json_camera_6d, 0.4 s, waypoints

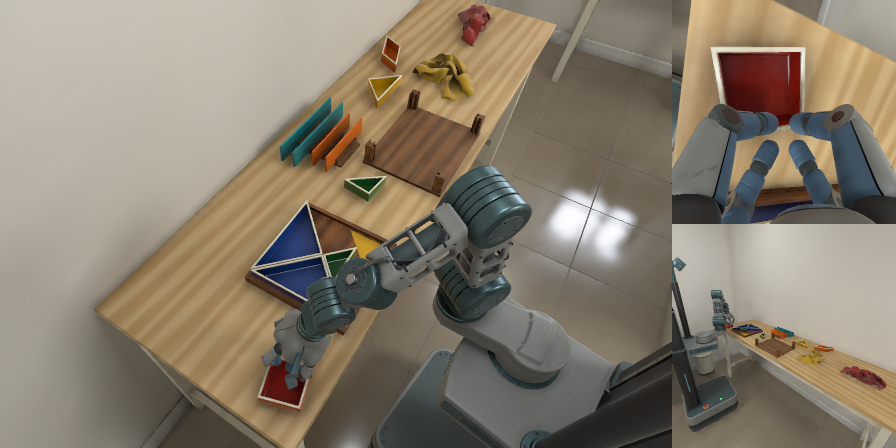R -103 275 911, -36 55 75, -47 -80 37, 23, tips 0 -22 158, 22 0 157, 0 21 158, -21 0 158. Base. Camera 963, 2 -60 -80
{"arm": {"position": [-0.103, 0.275, 0.911], "rotation": [-0.805, 0.218, -0.551, -0.468, -0.805, 0.365], "gripper": 0.023, "thumb": [0.000, -0.022, 0.158], "index": [0.022, 0.000, 0.157], "middle": [0.000, 0.021, 0.158], "ring": [-0.021, 0.000, 0.158]}, "base": [0.000, 0.000, 0.000]}

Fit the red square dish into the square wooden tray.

{"arm": {"position": [-0.104, 0.294, 0.936], "rotation": [-0.803, 0.215, -0.556, -0.466, -0.807, 0.362], "gripper": 0.024, "thumb": [0.000, -0.022, 0.157], "index": [0.021, 0.000, 0.157], "middle": [0.000, 0.021, 0.158], "ring": [-0.021, 0.000, 0.158]}, "base": [0.000, 0.000, 0.000]}
